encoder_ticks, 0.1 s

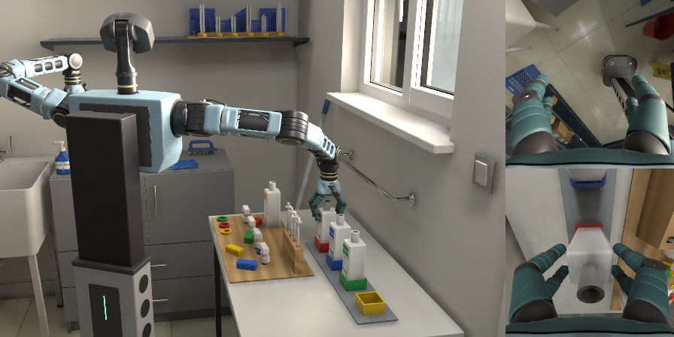R joints 73 87 -101 79 -84 62 53, 372 -577 140, 0 1 -100, -46 89 1, 64, tips 19 -40 131, 19 40 131, -19 40 131, -19 -40 131. L joints 28 112 -14 118 115 -95 111, 341 409 436, 0 0 -100, 0 -100 0, 112, tips 19 66 131, 19 -66 131, -19 -66 131, -19 66 131. Torso joints 832. Base. Camera -1424 -888 840, 91 30 -28, 31 -95 0
2875,3036,896,2945,1088,2751,2652,64,19,-40,131,19,40,131,-19,40,131,-19,-40,131,2370,3325,1893,3387,3356,970,3306,112,19,66,131,19,-66,131,-19,-66,131,-19,66,131,832,0,0,2048

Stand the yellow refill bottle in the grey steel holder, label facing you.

2898,3062,920,2975,1072,2796,2662,64,19,-41,131,19,40,131,-19,40,131,-19,-41,131,2372,3326,1891,3387,3356,970,3306,112,19,66,131,19,-66,131,-19,-66,131,-19,66,131,832,0,0,2048
